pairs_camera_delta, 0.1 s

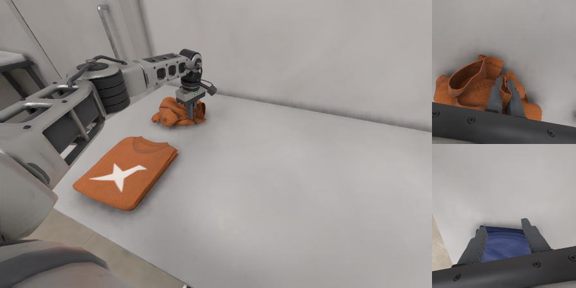R 498 7 221, 0 74 67, 24 -65 72, 59. L -99 -120 660, -8 70 71, -60 54 -59, 7. Base. Head 22 42. Camera 1196, 0 -74 -67

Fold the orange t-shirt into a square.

L: position x=+0 y=-2 z=-3 rotation rx=+0.0 ry=+0.3 rz=-0.4 grip=-2 | base forward=+0 left=+0 turn_left=+0.0 | head pan=-0.1 tilt=+0.1
